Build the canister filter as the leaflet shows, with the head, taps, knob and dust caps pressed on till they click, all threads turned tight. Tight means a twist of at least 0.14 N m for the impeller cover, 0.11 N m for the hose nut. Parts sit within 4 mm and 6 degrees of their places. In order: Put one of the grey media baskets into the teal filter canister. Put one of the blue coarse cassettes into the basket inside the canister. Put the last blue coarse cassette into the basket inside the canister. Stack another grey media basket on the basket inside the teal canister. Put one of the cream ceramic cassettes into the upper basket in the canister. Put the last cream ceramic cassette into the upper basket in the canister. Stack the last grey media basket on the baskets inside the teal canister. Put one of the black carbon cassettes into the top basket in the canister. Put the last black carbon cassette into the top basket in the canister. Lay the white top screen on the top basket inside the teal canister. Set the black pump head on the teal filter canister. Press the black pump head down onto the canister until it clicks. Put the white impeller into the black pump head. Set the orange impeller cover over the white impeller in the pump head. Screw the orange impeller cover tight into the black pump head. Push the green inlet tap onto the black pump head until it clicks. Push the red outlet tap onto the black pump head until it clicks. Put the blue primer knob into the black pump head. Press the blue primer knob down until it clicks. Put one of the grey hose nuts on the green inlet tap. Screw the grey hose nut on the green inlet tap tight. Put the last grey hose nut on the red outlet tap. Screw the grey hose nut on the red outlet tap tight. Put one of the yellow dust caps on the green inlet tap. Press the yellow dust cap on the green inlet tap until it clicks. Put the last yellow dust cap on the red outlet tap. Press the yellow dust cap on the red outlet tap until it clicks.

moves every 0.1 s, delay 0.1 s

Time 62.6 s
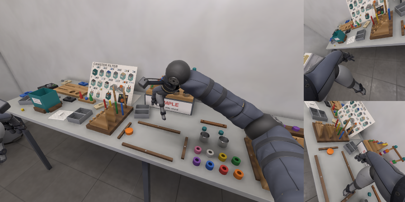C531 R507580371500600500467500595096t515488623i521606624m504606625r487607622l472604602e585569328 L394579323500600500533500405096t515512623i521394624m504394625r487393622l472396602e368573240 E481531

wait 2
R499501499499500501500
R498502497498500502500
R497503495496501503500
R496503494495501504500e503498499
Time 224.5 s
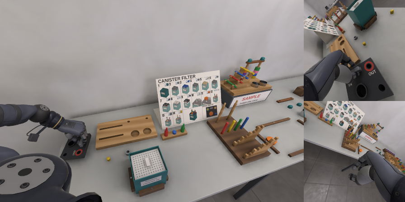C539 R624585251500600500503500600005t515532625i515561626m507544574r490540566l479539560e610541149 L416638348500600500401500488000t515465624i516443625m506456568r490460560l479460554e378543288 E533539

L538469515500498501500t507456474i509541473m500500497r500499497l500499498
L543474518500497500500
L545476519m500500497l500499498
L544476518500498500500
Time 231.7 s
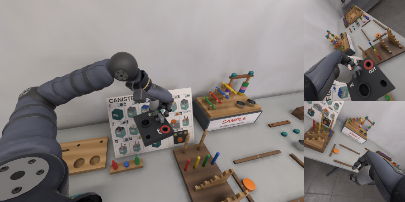C539 R624585252500600500503500600005t515532625i515561626m507544574r490540566l479539560e610542149 L508585336500600500404500471001t516464624i516442625m507455563r490457556l478459551e410566334 E533539

B499501577
R499499499 B499501579
B500501581
B500501583
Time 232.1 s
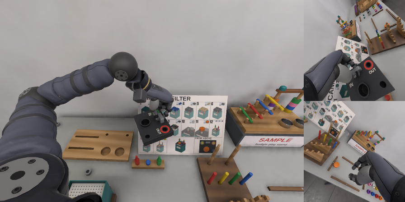C539 R624585252500600500503500600005t515532625i515561626m507544574r490540566l479539560e611542150 L508585336500600500404500471001t516464624i516442625m507455563r490457556l478459551e411566334 E533539

B499501584
B499501584
B499501586
B499501586
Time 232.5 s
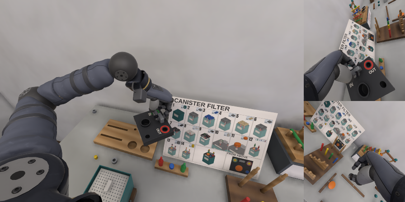C539 R624585252500600500503500600005t515532625i515561626m507544574r490540566l479539560e611542149 L508585336500600500404500471001t516464624i516442625m507455563r490457556l478459551e410566334 E533539

B499501585
B499501585
B499502584
L499498499 B499502583
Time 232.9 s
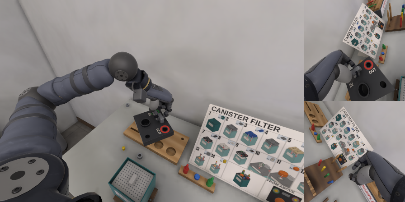C539 R624585252500600500503500600005t515532625i515561626m507544574r490540566l479539560e610542149 L508585336500600499404500471001t516464624i516442625m507455563r490457556l478459551e410566334 E533539

B499502580
B499502578
B499502577
B499502574
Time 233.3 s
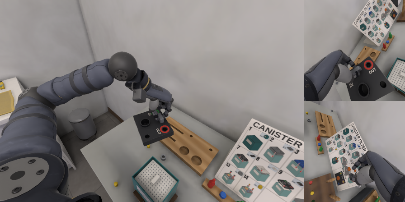C539 R624585252500600500503500600005t515532625i515561626m507544574r490540566l479539560e611542149 L508585336500600500404500471001t516464624i516442625m507455563r490457556l478459551e410566333 E533539

B499502571
Lt504457475i509542472 B499502568
B499502564
B499502560
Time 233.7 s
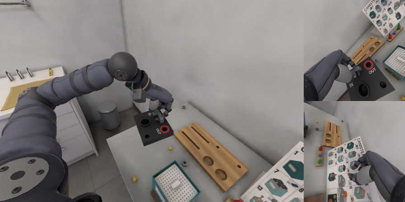C539 R624585252500600500503500600005t515532625i515561626m507544574r490540566l479539560e611542149 L508585336500600500404500471001t516464624i516442625m507455563r490457556l478459551e410566333 E533539

B499502556
L501499499 B499502553
R500500499 B500502548
B500502543
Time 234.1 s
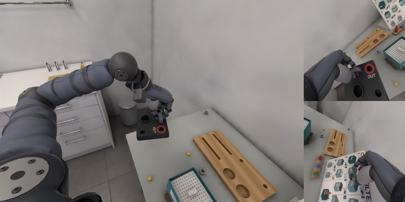C539 R624585252500600500503500600005t515532625i515561626m507544574r490540566l479539560e611542149 L508585336500600499404500471000t510464624i517443625m507455563r490457556l478459551e411566334 E533539

R500500499 Lt512458475 B499502537
B499502532
B500502528
L500498499 B500502523
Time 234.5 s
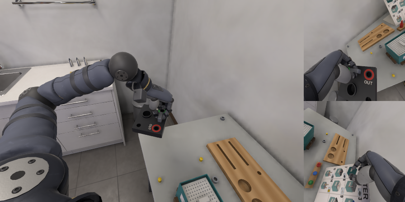C539 R624585251500600500503500600005t515532625i515561626m507544574r490540566l479539560e610542149 L508585336500600499404500471000t507463623i517443625m507455563r490457556l478459551e411566334 E533539

R501500500 Lt517458475 B500502517
R501500499 L502498500 B500502512
L501498499
Lt518458475i509540473 B496502501
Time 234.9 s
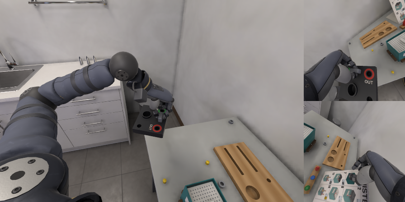C539 R624585251500600500503500600005t515532625i515561626m507544574r490540566l479539560e610541149 L509585336500600499404500471000t507463623i517443625m507455563r490457556l478459551e411566334 E533539

B485502500
B470502504
R498498494 Lt518457474 B456501514
B447500519
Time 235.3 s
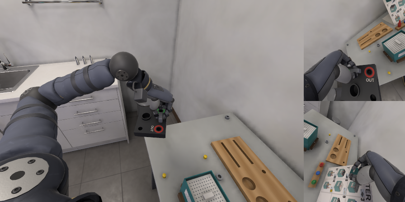C539 R623585251500600500503500600005t515532625i515561626m507544574r490540566l479539560e609541148 L508585335499600499404499471000t511464624i516443625m507455563r490457556l478459551e410566333 E533539

B444499518
Lt513456473i510540474 B448499516
B456499513
Lt501457474 B469499512
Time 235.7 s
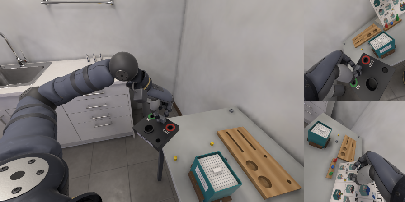C539 R624584251501600501503499600005t515532625i515561626m507544574r490540566l479539560e611541150 L509584336500600500404500471000t529462623i516443625m507455563r490457556l478459551e412566335 E533539

Lt495460476 B485499511
Lt490465479i510541472
Lt489465478i509541473
hold
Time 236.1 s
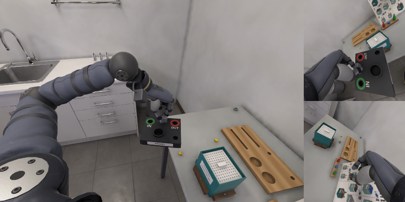C539 R624585251500600500503500600005t515532625i515561626m507544574r490540566l479539560e610541148 L509585335500600500404500471000t534457621i516443625m507455563r490457556l478459551e411566334 E533539

hold
hold
hold
hold
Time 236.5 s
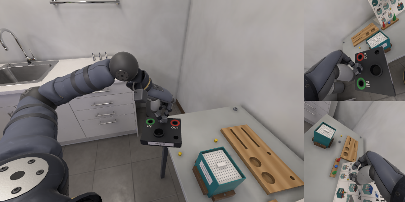C539 R624585251500600501503499600005t515532625i515561626m507544574r490540566l479539560e610541150 L509584336500600500404500471000t534456621i516443625m507455563r490457556l478459551e411566335 E533539

hold
hold
L511501495 B500500500
L524504491499501501500
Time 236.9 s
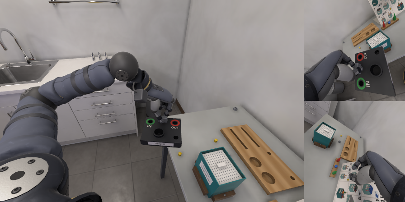C539 R624585251500600500503500600005t515532625i515561626m507544574r490540566l479539560e610541149 L510585335500600500404500471000t534456621i516443625m507455563r490457556l478459551e413567335 E533539

L537507488
L545510487499501502500
L548511485499502502500
L549511484499502502500
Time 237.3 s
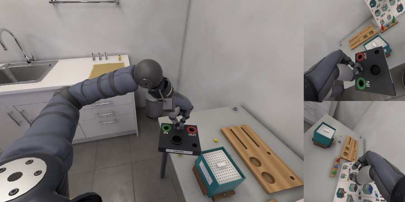C539 R624585251500600500503500600005t515532625i515561626m507544574r490540566l479539560e610541149 L528590329496600499404496473000t534456621i516443625m507455563r490457556l478459551e435572343 E533539

L549511484
L549510484500501501500
L549510484500502502500
L549511484499502502500
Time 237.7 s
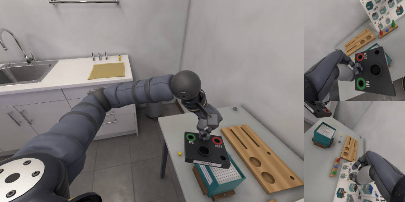C539 R624585251500600500503500600005t515532625i515561626m507544574r490540566l479539560e610541149 L550595323493600499403493475000t534456621i516443625m507455563r490457556l478459551e460575346 E533539

L549511484
L547511485499501501500e545500491
L541515487e537501490
L532519490499501500500
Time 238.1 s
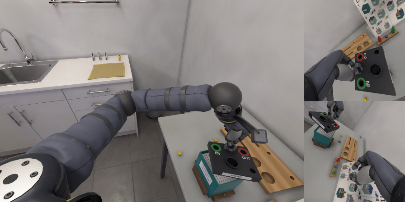C539 R624585251500600500503500600005t515532625i515561626m507544574r490540566l479539560e610541149 L570601316490600498403490477000t534456621i516443625m507455563r490457556l478459551e480576342 E533539

L518522494499501500500
L505521498
L499512501
L498503500
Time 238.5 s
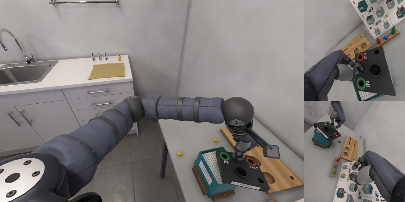C539 R624585251500600500503500600005t515532625i515561626m507544574r490540566l479539560e610541149 L575610315490599498403490478000t534456621i516443625m507455563r490457556l478459551e483580339 E533539

hold
hold
L500498500500503500500
L500498500500506500500
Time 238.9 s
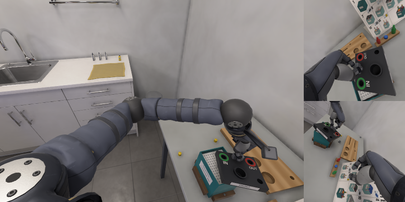C539 R624585251500600500503500600005t515532625i515561626m507544574r490540566l479539560e610541149 L575610315490599498403490480000t534456621i516443625m507455563r490457556l478459551e483580340 E533539

L499498501500508499500
L499498500500511499500
L500499500500514499500
L501499500500516499500
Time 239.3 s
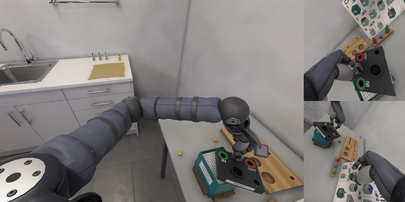C539 R624585251500600500503500600005t515532625i515561626m507544574r490540566l479539560e610541149 L575610315491600501400491496000t534456621i516443625m507455563r490457556l478459551e482580340 E533539

L500499501500516499500
L500498500500516499500
L500498500500516499500
L500498500500516499500
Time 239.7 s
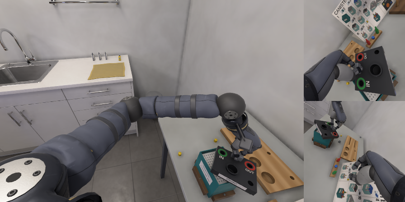C539 R624585251500600500503500600005t515532625i515561626m507544574r490540566l479539560e610541149 L576610315493600504402493520000t534456621i516443625m507455563r490457556l478459551e481580340 E533539

L500498501500516499500
L500499501500516499500
L500499500500516499500
L499499500500516499500
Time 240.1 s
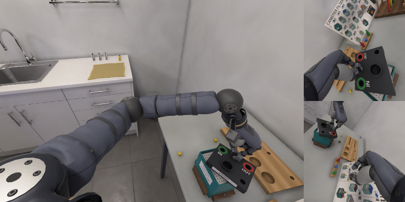C539 R624585251500600500503500600005t515532625i515561626m507544574r490540566l479539560e610541149 L576610316496600506410494543000t534456621i516443625m507455563r490457556l478459551e482580340 E533539

L499498501500516499500
L500498501500516499500
L500498500500516499500e505497499
L500499500499516499500
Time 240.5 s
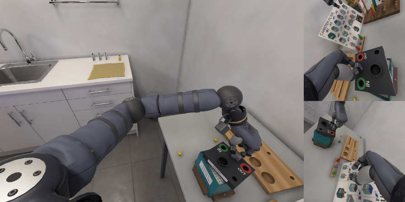C539 R624585251500600500503500600005t515532625i515561626m507544574r490540566l479539560e610541149 L576610316500600507423496564000t534456621i516443625m507455563r490457556l478459551e483580339 E533539

L500499501499514499500
L500498501500512499500
L499498500500509500500
L499498500500507500500
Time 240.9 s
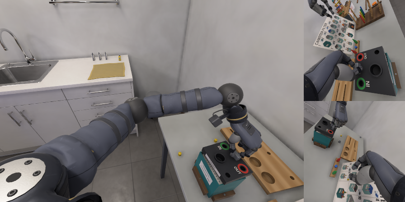C539 R624585251500600500503500600005t515532625i515561626m507544574r490540566l479539560e610541149 L576610317503600506436497577000t534456621i516443625m507455563r490457556l478459551e486580339 E533539

hold
hold
hold
hold
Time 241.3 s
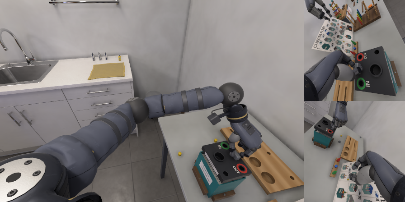C539 R624585251500600500503500600005t515532625i515561626m507544574r490540566l479539560e610541149 L576610317504600507439497579000t534456621i516443625m507455563r490457556l478459551e486580338 E533539

L500503500
L499508499500501500500
L499509499
L499506500
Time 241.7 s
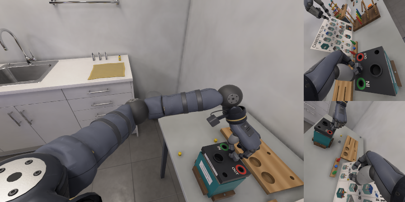C539 R624585251500600500503500600005t515532625i515561626m507544574r490540566l479539560e610541149 L576613317504600507440497580000t534456621i516443625m507455563r490457556l478459551e486582338 E533539

L499505500
L500504500
hold
hold
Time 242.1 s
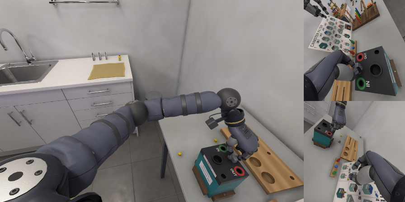C539 R624585251500600500503500600005t515532625i515561626m507544574r490540566l479539560e610541149 L576615317504600507440497580000t534456621i516443625m507455563r490457556l478459551e486583338 E533539

Lt489468481i509539476
L500499500500498501500t487474487i507533482l500499499
L500499500500496501500t486480491i506527487
L500499500499494500500t485483493i505524489
L499499500499490500500t485484494i504522491
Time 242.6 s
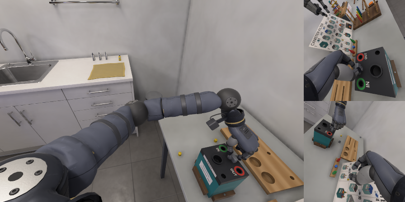C539 R624585251500600500503500600005t515532625i515561626m507544574r490540566l479539560e610541149 L576615317504600506435497576000t534458622i516443625m507455563r490457556l478458551e485583338 E533539

L499499500499487501500t485486495i504520492
L499499499499484501500t485487496i503519493e490499504
L499500499499482501500i503518493
L499500500499482500500t487486495i503517493
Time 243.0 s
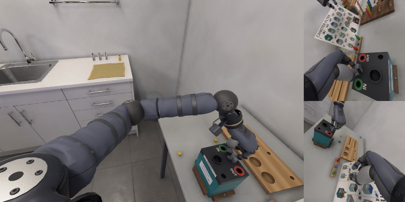C539 R624585251500600500503500600005t515532625i515561626m507544574r490540566l479539560e610541149 L576615316501600506419497559000t530461623i516442626m507455563r490457556l478458550e481583340 E533539

L499500500499483500500t489486495i503517494
L499500500498482500500t490486495i503516494
L499500499498482500500
L499500499499482500500
